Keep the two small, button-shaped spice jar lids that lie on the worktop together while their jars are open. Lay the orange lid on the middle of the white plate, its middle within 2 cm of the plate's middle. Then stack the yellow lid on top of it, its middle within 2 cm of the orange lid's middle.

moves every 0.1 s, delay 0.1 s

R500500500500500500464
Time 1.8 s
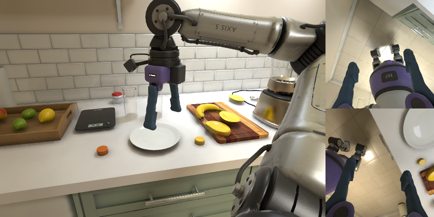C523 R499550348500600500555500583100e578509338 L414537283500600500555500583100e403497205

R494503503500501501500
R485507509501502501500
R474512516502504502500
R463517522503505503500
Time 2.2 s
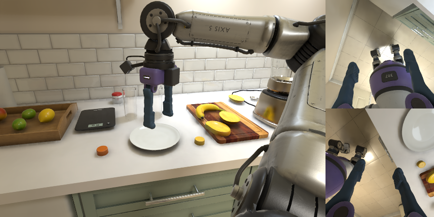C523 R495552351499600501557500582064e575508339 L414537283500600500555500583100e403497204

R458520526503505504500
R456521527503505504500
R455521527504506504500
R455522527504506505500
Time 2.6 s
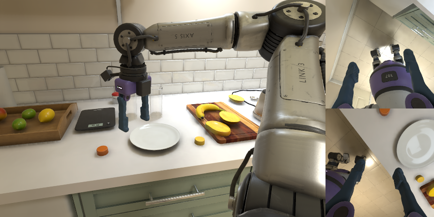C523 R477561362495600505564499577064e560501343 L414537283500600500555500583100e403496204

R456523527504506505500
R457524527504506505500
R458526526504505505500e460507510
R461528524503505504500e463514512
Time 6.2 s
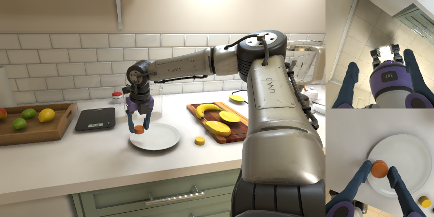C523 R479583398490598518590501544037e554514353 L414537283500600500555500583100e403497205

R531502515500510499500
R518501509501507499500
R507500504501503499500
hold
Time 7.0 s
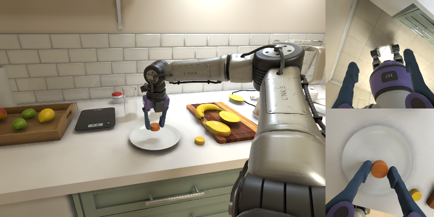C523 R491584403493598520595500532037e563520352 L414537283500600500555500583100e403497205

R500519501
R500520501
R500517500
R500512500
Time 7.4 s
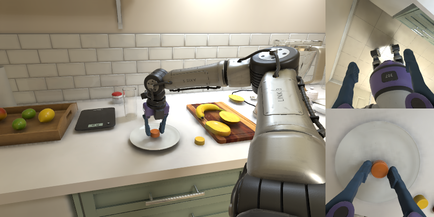C523 R491592404494598520595500532037e563522353 L414537283500600500555500583100e403496204

R500507500
hold
hold
R500502500500500500526
hold
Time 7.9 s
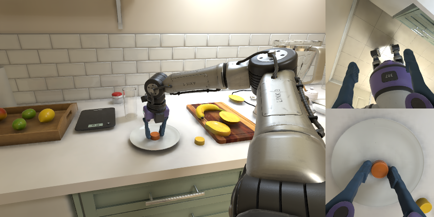C523 R491594404493598520595500532037e563523354 L414537283500600500555500583100e403497205

hold
hold
hold
R500494500
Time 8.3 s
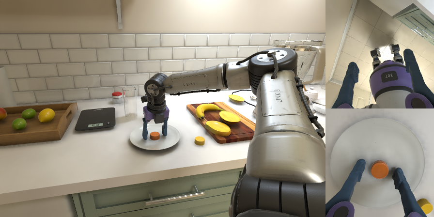C523 R491595404493598520595500532064e563523354 L414537283500600500555500583100e403496204

R500484500
R507473499
R517467498
R525473497e526519493
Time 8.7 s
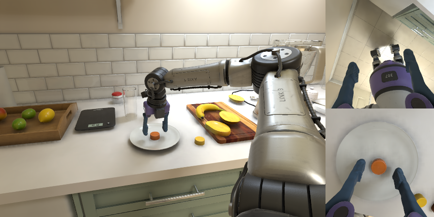C523 R492588403493598520595500532064e565522353 L414537283500600500555500583100e403497204

R527487496e525525494
R525497495e521511491
R526498495e518491486
R534499494e520478479
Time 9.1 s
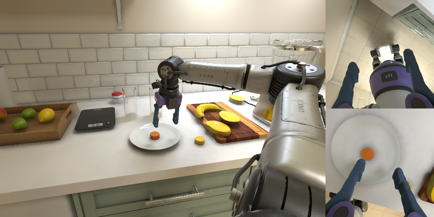C523 R503581402492598520595501532064e575529349 L414537283500600500555500583100e403496204

R543502493
R548503493
R549503492
R542503493499501499500
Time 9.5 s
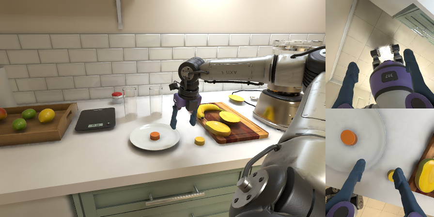C523 R520581399493598521595500532064e586518337 L414537283500600500555500583100e403497204

R531502495
R517501497
R506500499
R501500500
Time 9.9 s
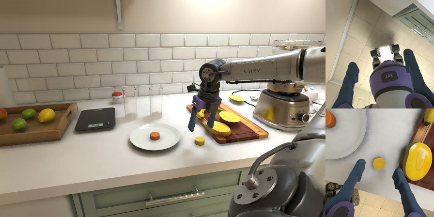C523 R534582397493598520595500532064e591513327 L414537283500600500555500583100e403497205

hold
hold
R500506500
R500515500
R499523501
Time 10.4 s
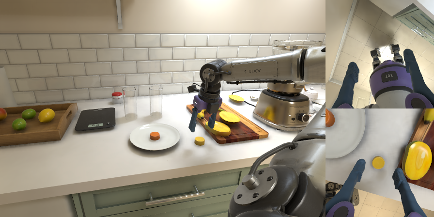C523 R535583397494598520595500532064e591513328 L414537283500600500555500583100e403497205

R499527501
R500524500
R501516499
R500509499
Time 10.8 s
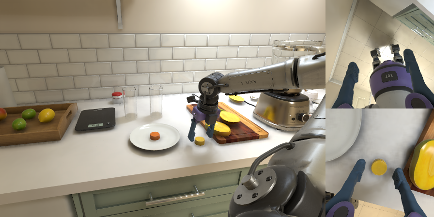C523 R534594397494598520595500532064e590516330 L414537283500600500555500583100e403497204

hold
hold
R500500500500500500460
R500500500500500500460
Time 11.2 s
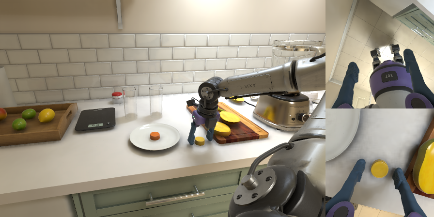C523 R534596397494598520595500532064e590516331 L414537283500600500555500583100e403497204

R500500501500500500460
R500500501500500500460
R500500500500500500462
hold
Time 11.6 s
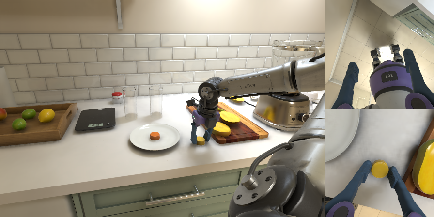C523 R534596397494598520595500532037e590516331 L414537283500600500555500583100e403497204

hold
R500493500
R500482500
R496470501
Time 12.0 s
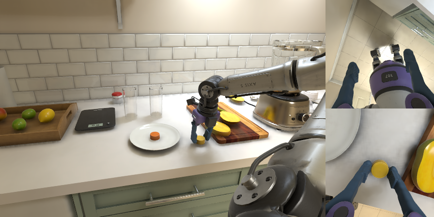C523 R534594397494598520595500532037e590516330 L414537283500600500555500583100e403497204

R489460502
R475465504
R459480506
R449494508
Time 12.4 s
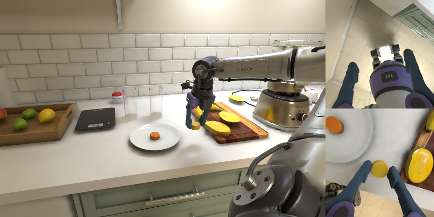C523 R524579398494598520595499532037e587516335 L414537283500600500555500583100e403497205

R446501509
R453503507e475542535
R466502505501499501500e481538525
R475501504501500501500e483515515
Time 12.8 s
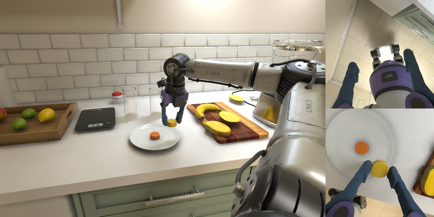C523 R506579401494598519595499532037e578528347 L414537283500600500555500583100e403496204

R477501504e482486507
R475501504e479470503
R475500504
R480500503
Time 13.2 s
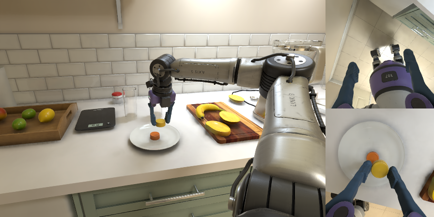C523 R495580403495598520595499531037e569525352 L414537283500600500555500583100e403497205

R490501501
R497500500
hold
hold
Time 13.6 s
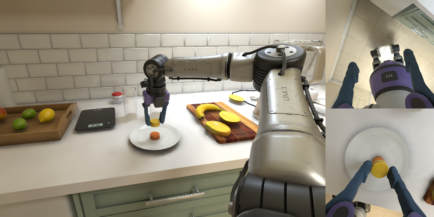C523 R491580403494598520595500532037e564520352 L414537283500600500555500583100e403497204

R500508500
R500516500
R500520500
R499519500
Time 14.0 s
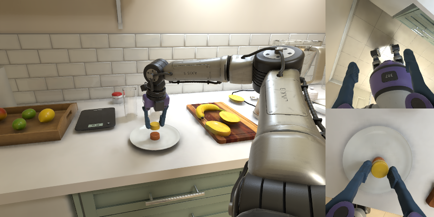C523 R491584403494598520595500531037e564521353 L414537283500600500555500583100e403497204

R499516500
R499511500
R500506500
hold
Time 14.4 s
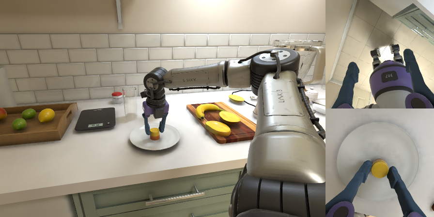C523 R491590404494598520595500532037e563523354 L414537283500600500555500583100e403497205

hold
R500502500500500500526
hold
hold
hold
